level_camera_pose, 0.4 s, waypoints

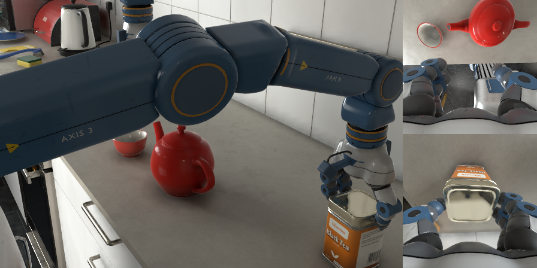R 263 409 661, 8 100 6, -44 -2 90, 75, tips 0 -48 115, 16 50 117, -15 49 117. L -125 279 940, 0 100 0, 55 0 -84, 69, tips 0 47 116, 15 -45 117, -15 -45 117. Camera 528, 0 40 92, 100 0 0
R566602415508600506456498590075t500500500i500500500m500500500 L469570485500600500555500416069t500500500i500500500m500500500

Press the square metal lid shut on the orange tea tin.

R566603415508600506456498590060t500524495i500479498m500479497
